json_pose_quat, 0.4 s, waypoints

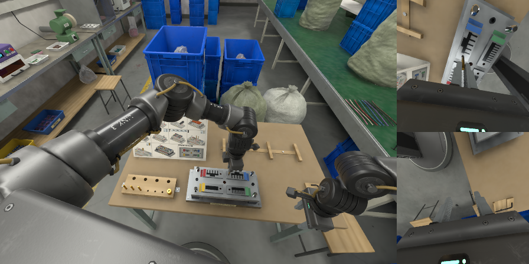R 363 -279 185, 0 0 -100, 100 9 0, 52. L 495 -16 159, 0 0 -100, -94 -33 0, 7. Base. Camera 125 22 800, 63 19 -76, 29 -96 0
{"right": {"position": [0.363, -0.279, 0.185], "rotation": [0.000, -0.676, -0.737, 0.001], "gripper": 0.052}, "left": {"position": [0.495, -0.016, 0.159], "rotation": [0.000, 0.816, -0.578, 0.003], "gripper": 0.007}, "base": [0.000, 0.000, 0.000]}

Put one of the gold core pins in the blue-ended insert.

{"left": {"position": [0.496, -0.017, 0.155], "gripper": 0.000}}
